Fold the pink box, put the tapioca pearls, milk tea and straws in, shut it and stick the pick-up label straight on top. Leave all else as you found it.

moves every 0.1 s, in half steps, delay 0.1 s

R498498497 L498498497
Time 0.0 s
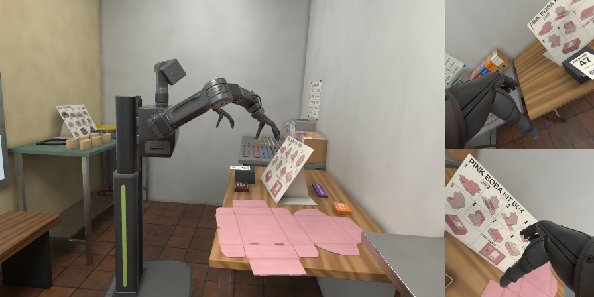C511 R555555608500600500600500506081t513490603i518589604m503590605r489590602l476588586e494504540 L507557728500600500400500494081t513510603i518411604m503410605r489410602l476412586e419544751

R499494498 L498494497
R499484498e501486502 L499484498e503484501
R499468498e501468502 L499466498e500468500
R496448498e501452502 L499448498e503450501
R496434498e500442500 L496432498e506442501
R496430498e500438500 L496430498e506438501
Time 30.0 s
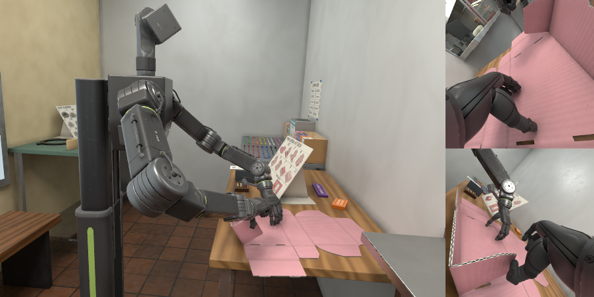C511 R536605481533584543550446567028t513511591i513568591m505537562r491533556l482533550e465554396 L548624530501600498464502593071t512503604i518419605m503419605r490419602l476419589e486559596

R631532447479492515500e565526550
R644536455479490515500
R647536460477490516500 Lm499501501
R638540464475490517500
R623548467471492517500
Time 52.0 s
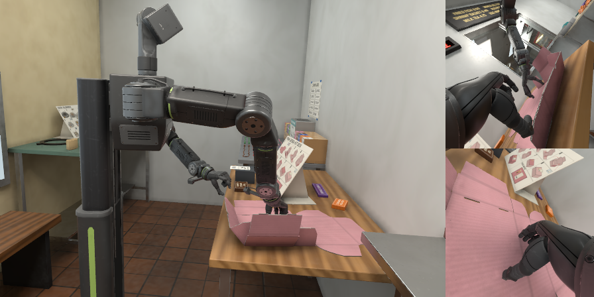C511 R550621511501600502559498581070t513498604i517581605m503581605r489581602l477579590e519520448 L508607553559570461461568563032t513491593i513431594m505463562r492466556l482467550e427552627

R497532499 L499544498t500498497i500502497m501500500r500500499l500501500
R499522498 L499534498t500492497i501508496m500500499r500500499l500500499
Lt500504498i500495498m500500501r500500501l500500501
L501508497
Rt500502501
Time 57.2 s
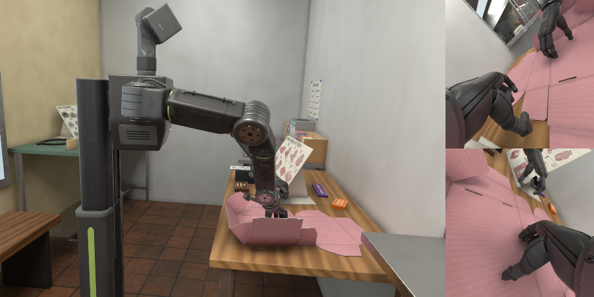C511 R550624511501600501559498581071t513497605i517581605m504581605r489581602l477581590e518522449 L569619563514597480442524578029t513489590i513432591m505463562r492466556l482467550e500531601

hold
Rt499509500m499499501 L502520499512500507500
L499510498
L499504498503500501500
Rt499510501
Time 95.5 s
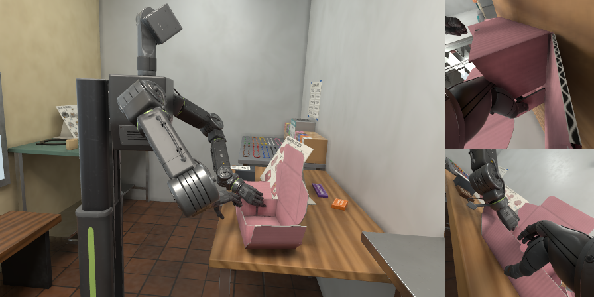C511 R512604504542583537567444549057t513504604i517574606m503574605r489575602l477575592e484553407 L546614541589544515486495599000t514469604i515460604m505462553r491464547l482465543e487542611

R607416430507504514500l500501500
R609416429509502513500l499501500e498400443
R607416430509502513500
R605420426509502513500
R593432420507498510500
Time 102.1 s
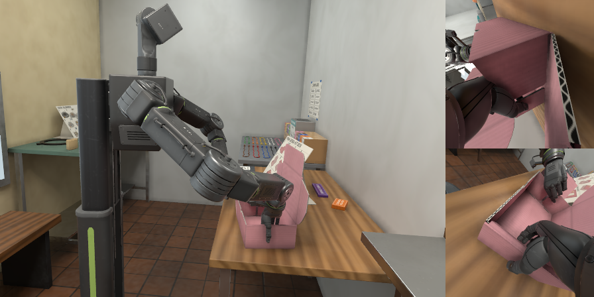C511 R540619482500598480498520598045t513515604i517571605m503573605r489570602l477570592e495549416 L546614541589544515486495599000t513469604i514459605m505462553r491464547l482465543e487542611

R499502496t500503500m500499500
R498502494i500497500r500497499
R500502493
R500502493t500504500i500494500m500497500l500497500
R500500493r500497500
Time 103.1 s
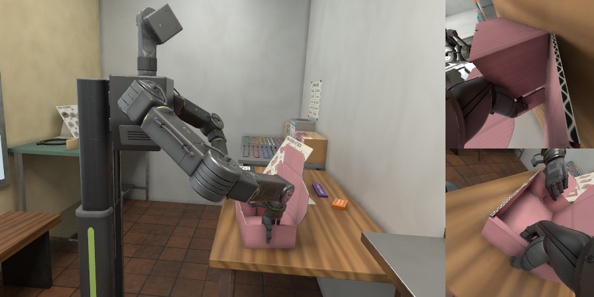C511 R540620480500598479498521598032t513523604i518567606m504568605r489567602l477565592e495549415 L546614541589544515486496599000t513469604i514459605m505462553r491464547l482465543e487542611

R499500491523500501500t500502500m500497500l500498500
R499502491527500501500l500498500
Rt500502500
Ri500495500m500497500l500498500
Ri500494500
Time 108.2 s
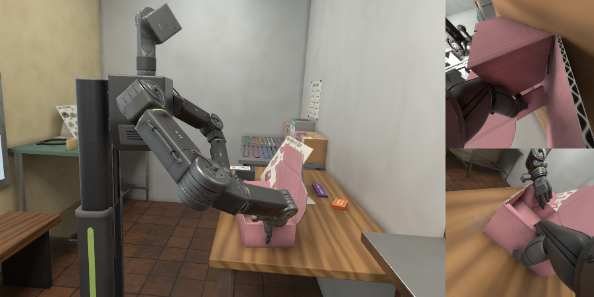C511 R540622479500600507497493600005t514535602i517552604m504553604r490554601l477554592e489553412 L546614541589543516485495599000t514467604i514459605m505462553r491464547l482465543e487543610

R499534498t501514494
hold
R499532498i500493498m500499500l500498499
Lt508462474i509534473
Rt501514495
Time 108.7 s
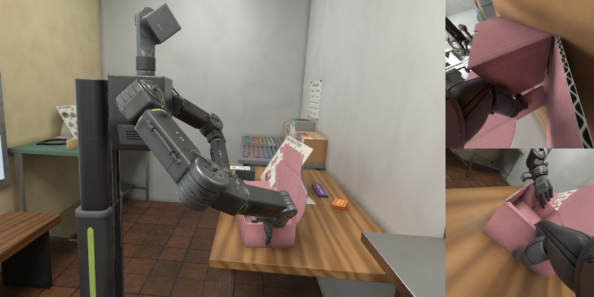C511 R540622479501600507497493600005t514534602i518551604m503553604r490553601l477553592e489554412 L546614541589543516485496599000t514467604i514459605m505462553r491464547l482465543e487543610

Rl500499500
hold
Rt501513495
R498532497t500511496i499495499
R498534497t500510497i499496499m501500500
Rt500509497
Rt500508497i500497499m500501500
hold
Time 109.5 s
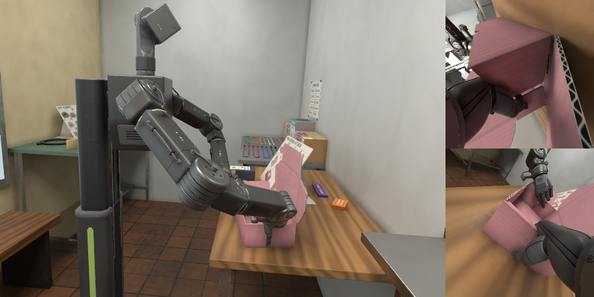C511 R541623479502600507498493600006t514533603i517550604m504553604r490553601l477553592e489554413 L545614541589543516485496599000t514467604i514459605m505462553r491464547l482465543e487543610

Rt500508497
hold
Rr500501501
R497532495t500508498i500498500
R497534495
R497536495r500499500 Lt507462474
hold
hold
Rr500499500
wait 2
R496518493t500514495i500496499m500499500r500498499 Lt503479490i504520489
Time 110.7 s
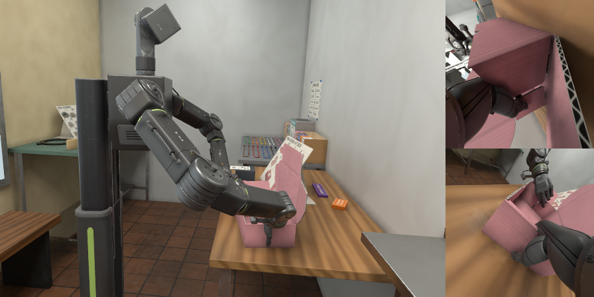C511 R541623480503600507498493600008t514532604i517550605m503553604r490553602l477552592e489554413 L545614541589543516485496599000t514467604i514459605m505462553r491464547l482465543e487543610

R496504493t501518492i500494497m500498499 Lt500501500i500501500
R497500495i500493497 Li500499500
Rt501518492i499492497m500497499 Lt501501500i500499500
L500498500t501501499i500498499
L500490500501500497500t500501499i499496499
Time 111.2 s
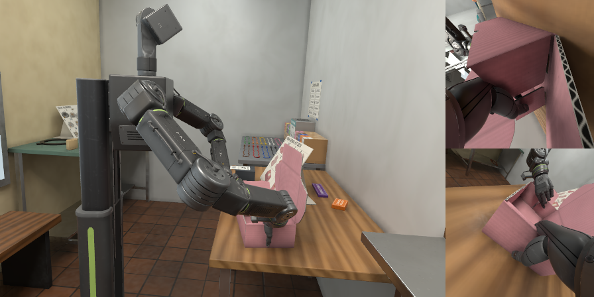C511 R541623479501600506497494600005t513533604i517550605m503552604r490552602l477553592e489554412 L546614541589543516485495599000t513472604i514459605m505462553r491464547l482465543e487543611

L500470500t500506500i498486500m500501504r500501503l500500502
Rt502518492 L499448498t499513500i498477499m500500505l500501503
L495434503498502504500t499518500i499481500m500501506r500502506l500502505
L494428509496504512500t500510500i500490500m500500504r500500504e498438533
L489432522495506525500t500502500m500500504r500500502l500500502
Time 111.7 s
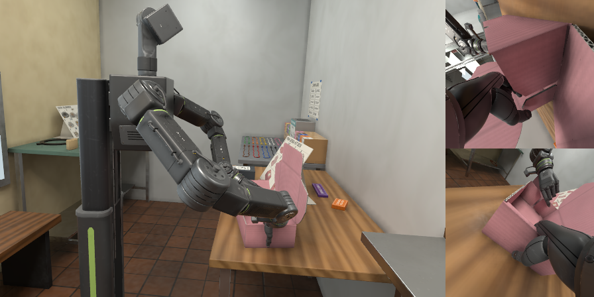C511 R541623479501600507497493600005t513533604i517550605m503552604r490552602l477553592e488554412 L546606542588544515486496599025t513487604i513437605m505463559r491466552l481467548e487537614

L485436532492508534500m500500503r500500502l501500501
L483442538488510542500l501500501
L480448542482508544500
L479456548476506543500m500500501r500500502l500500501
Rl500499500 L479464555470502542500l500500501
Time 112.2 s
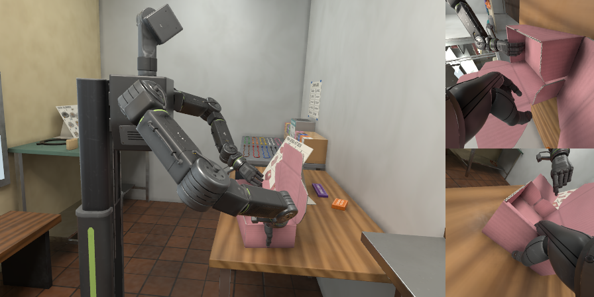C511 R541623479501600507497493600005t513533604i517550605m503552604r490552602l477553592e488554412 L542596549575566506491501600023t513485604i513437605m505463562r491466554l482467549e482522623

L481472561464496536500
L482478566460492534500
Rl500498500 L481484568458490531500
L481488571458488531500
L482490573457488529500
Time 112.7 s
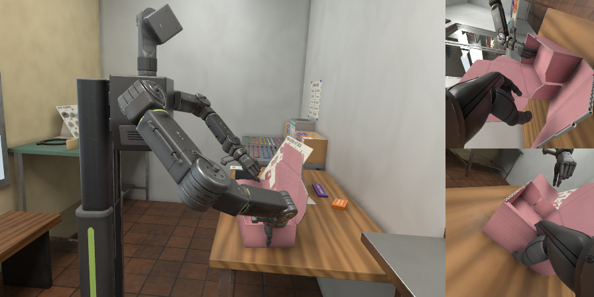C511 R541623479501600507497493600005t513533604i517550605m503552604r490552602l476552592e488554412 L538592560558581490485523596023t513485604i513437605m505463562r491466555l482467550e467521632

Rl501497499 L482490573457486529500
L482490573457486529500
L482488573457486529500
Rl501498500 L483490572456488528500
L482490570456488528500
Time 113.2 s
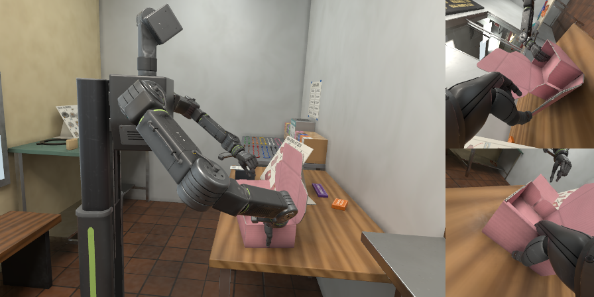C511 R541623479501600507497493600005t513533604i517550605m503551604r490552602l476552592e488554412 L534590574543585470470544584023t513485604i513437605m505463562r491466555l482467550e455524636

L482490570456486528500
L483492567459488528500
L488492549470490520500
hold
L496498512
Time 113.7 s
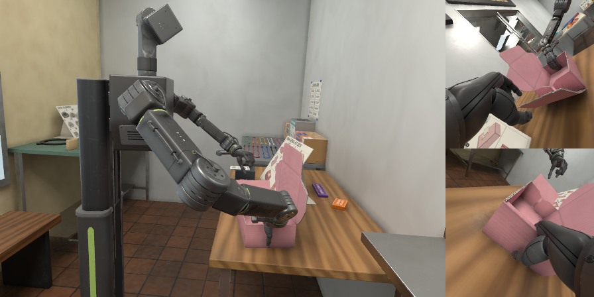C511 R541623479501600507497493600005t513533604i517550605m503551604r490552602l476552592e488554412 L532589584533582453456557569023t513485604i513437605m505463562r491466555l482467550e451523637

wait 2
L499500498500500500500
hold
Lt500502501i500496501m500500503r500501501
Lt500510502i501488502m499499517r500503510l501501503
Lt500519501i503481501m498481535r499490534l501499522
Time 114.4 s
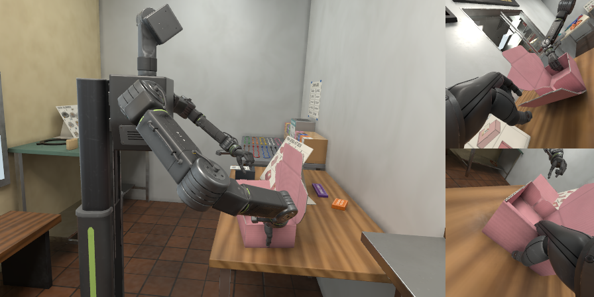C511 R541623479501600507497493600005t513533604i517550605m503551604r490552602l476552592e488554412 L532589585532582452455558569025t513486605i513434606m505464564r491467556l482467550e451524637

Rt503518492 Lt500522499i505482499m498454538r498467545l498480539
Lt500516497i504486497m499454525r498445534l493451533
Li502493498m500465508r499458515l493449515
Lm500484500r500476501l497464498
Lr500488498
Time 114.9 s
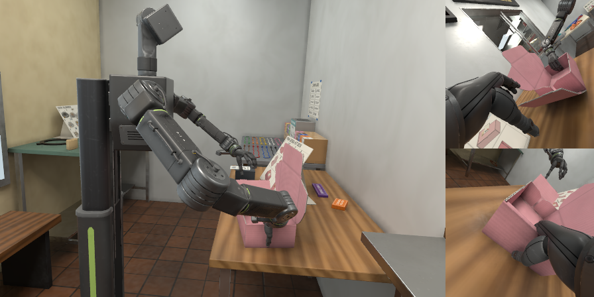C511 R541623479501600507497493600005t513533604i517550605m503551604r490552602l476552592e488554412 L532589585532582452455558569081t513510603i517413605m503415606r489419604l476422590e451524637

hold
Rl500497499 Ll500498499
Ll500498499
L497516499t500490501i500505501m500505500r500506500l500503502
Ri501492497 L500548500i500511501m500511500r500512500l501509504
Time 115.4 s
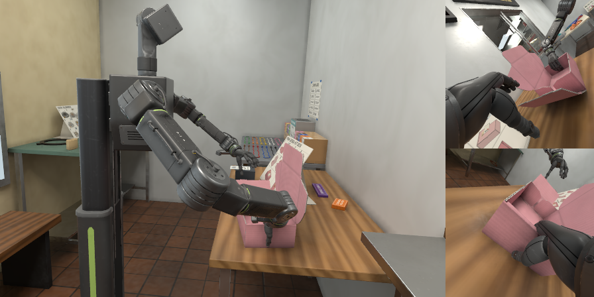C511 R541623479501600507497493600005t513533604i517550605m503551604r490552602l476552592e488554412 L532589585532582452455558569081t513509603i518412605m503412605r489411602l476413586e451524637

Rr500499500 L501576497t500491501i500512501m500512500r500512500
Rt502518492i500492497 L500588493t500493501i500505500m500510500r500505500l500507503
L500582483i500504500m500505500r500505500
Rr500498500l501498500 L501566473500502500500t500495500i500501500m500499500l500502501
L502544460500504500500t500489500i500505500m500501500
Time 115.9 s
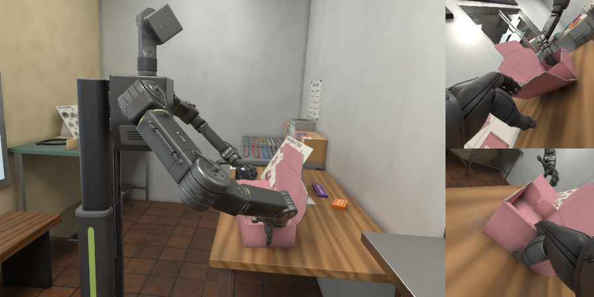C511 R541623479501600507497493600005t513533604i518550605m503551604r490552602l476552592e488554412 L532604583532581452456558568060t513497605i517424606m503425605r489424602l477423591e457532633

L503520444500508500500t500501500i500499500
Rr500498499l501497499 L505494436502512499500t500494500i500505500m500504500
L507472432502516499500t500504500i500500499m500501500
L507460432502520499500i500501500
L509458431500522500500i500498500
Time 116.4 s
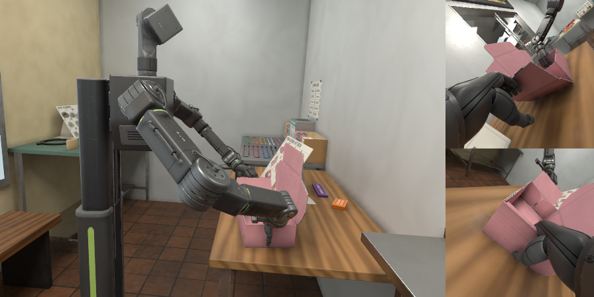C511 R541623479501600507497493600005t513533604i517550605m503551604r489552602l476552592e488554412 L533604572528582450462558572055t513494605i517427605m503427605r489425602l477424591e461534632

Rl501498500 L509466421500520500500
L507476408
L507488401500508500500
Rl500497499 L505500400
L503512408
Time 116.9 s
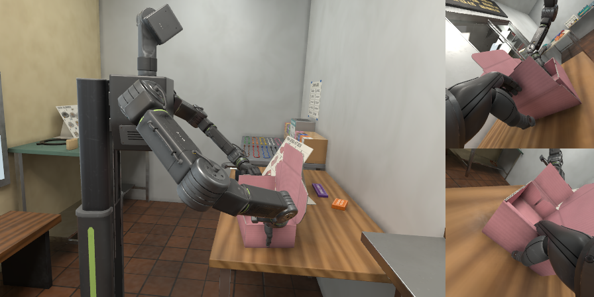C511 R541623479501600507497493600005t513533604i517550605m503551604r489552602l476552592e488554412 L535599556523582447468558575057t513495605i517426605m503426605r489425602l477424591e468535628

L503522418
L502530428
L502534438i501500500
Rm500499500 L503532447507502503500
L506526459522508507500i501497500
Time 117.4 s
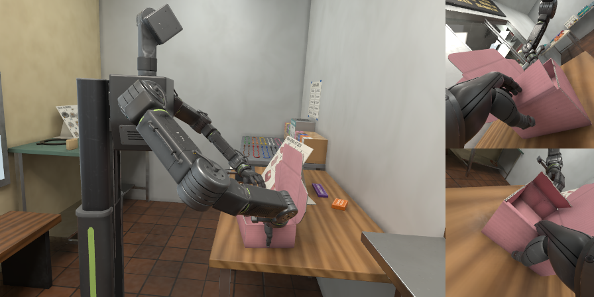C511 R541623479501600506497494600005t513532604i517549604m503551604r489551602l476551592e489554412 L535605542523582447468558575056t513495605i517427605m503426605r489425602l477424591e473541623

Rl501498500 L507520468534514511500
L510516476542518512500
L511514480546520515500
Rl501497499 L510512483546520515500i500501500
L510516486548520513500
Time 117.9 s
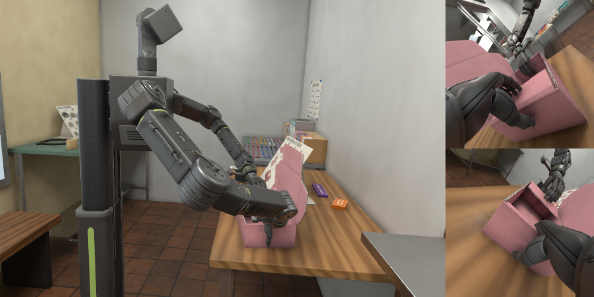C511 R541623479501600506497494600005t513533604i517549604m503551604r489551602l476552592e489554412 L537608537511594466474535590058t513495605i518425605m503426605r489425602l477424591e488530616

L505522489547522512500
L502528492547524509500
L497532492547526509500
L497528495539524507500m501500500
Rt503519492 L498518497527516504500
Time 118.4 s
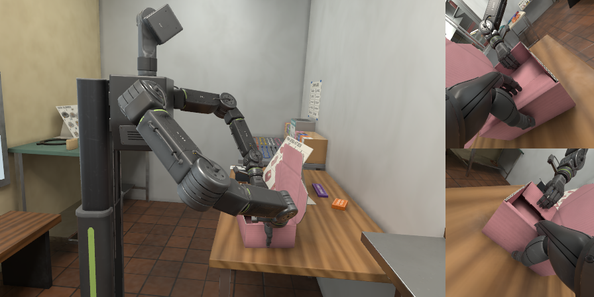C511 R541623479501600506497494600005t513533604i517550604m503551604r489551602l476551592e489554412 L537614536502600494487506599057t513495605i518426605m503425605r489425602l477424591e504516599

Rl501498499 L497510499
Lm500501500
Ri500493498
Rl500499500
Rm500498499
L498504501503500501500t500497500r500505500l500506501
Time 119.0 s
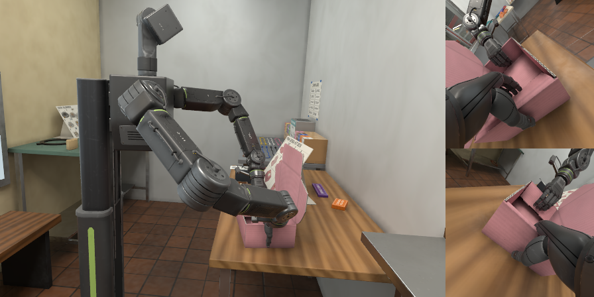C511 R541623479501600506497494600005t513533604i518550605m503551604r489552602l476552592e489554412 L537615537501600500491500600057t513495605i518426605m504426605r489425602l477424591e506514595

L499512503508498502500
Rl501498499 L499520506517498503500r500505500l500505500
Re501504504 L497524507524498503500t500497500r500505500l500503500e516496460
Re501504504 L496522505528500503500r500499500l500503500e515498461
Rl500499500 L498518504528500503500t500495500i500504500m500502500r500501500l500499500e512502465
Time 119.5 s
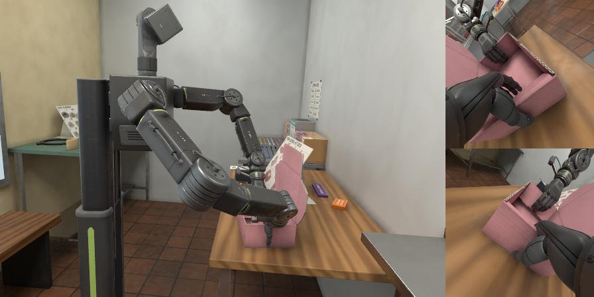C511 R541623479501600506497494600005t513533604i518550605m503551604r489552602l477552591e489554412 L536618538499599510490490599054t513492605i518426605m504426605r489431602l477431592e508513590

L499512503524500503500t500494500r500501500e510500472
L499510503516500502500r500501500e506504481
Lr500501500e503506491
Lr500501500
L499506503
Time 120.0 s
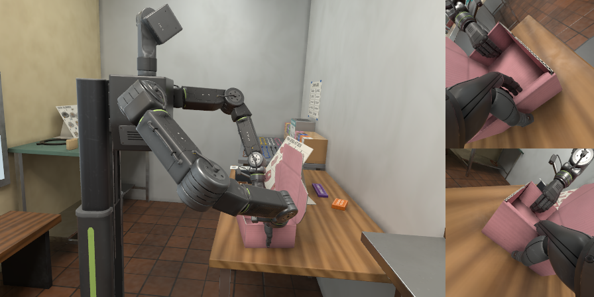C511 R541623479501600506497494600005t513533604i518550605m503551604r489552602l476552592e489554412 L536619539499598520490480597049t513490605i518428605m504428605r489431602l477430592e509512587

hold
L499504506
L499504506r500502500
L497504507
L497504507t500499500i499502500
